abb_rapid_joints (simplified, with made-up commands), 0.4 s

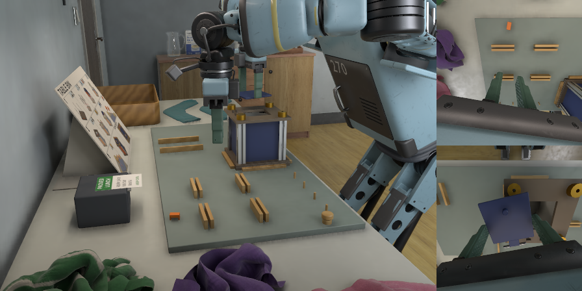R joints 134 24 -103 118 -76 78 77, 386 -61 204, -1 -1 -100, -23 97 0, 83. L joints 132 48 -110 88 102 -83 24, 556 316 196, 0 0 -100, -23 -97 0, 26. Torso joints 421. Base. Camera 705 1114 449, -17 -93 -32, -98 19 -2
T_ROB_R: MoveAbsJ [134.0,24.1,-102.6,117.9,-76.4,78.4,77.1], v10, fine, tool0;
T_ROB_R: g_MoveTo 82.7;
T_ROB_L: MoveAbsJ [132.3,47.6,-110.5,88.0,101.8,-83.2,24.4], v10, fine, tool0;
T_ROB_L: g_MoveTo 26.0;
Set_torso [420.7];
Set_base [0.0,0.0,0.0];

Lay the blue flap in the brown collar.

T_ROB_R: MoveAbsJ [132.6,12.8,-102.6,108.7,-76.3,76.9,92.1], v200, fine, tool0;
T_ROB_R: g_MoveTo 73.8;
T_ROB_L: MoveAbsJ [132.3,47.6,-110.4,88.0,101.8,-83.2,24.5], v10, fine, tool0;
Set_base [-0.1,-0.1,0.0];
